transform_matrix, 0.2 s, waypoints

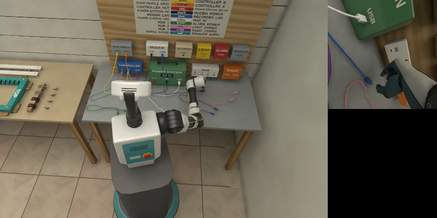R 544 -572 884, 3 -50 -86, 100 1 3, 14, tips 15 26 124, 15 68 126, 6 43 74, -10 41 66, -21 39 59. Base. Camera -564 -7 2168, 59 -14 -80, -21 -98 1
matrix: 0.004 0.999 0.033 0.544 0.865 0.013 -0.502 -0.572 -0.503 0.030 -0.864 0.884; gripper: 0.014; thumb: 0.015 0.026 0.124; index: 0.015 0.068 0.126; middle: 0.006 0.043 0.074; ring: -0.010 0.041 0.066; little: -0.021 0.039 0.059
base: 0.000 0.000 0.000

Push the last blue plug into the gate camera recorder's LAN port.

matrix: 0.003 1.000 0.029 0.544 0.849 0.013 -0.529 -0.576 -0.529 0.026 -0.848 0.880; gripper: 0.013; index: 0.015 0.066 0.125
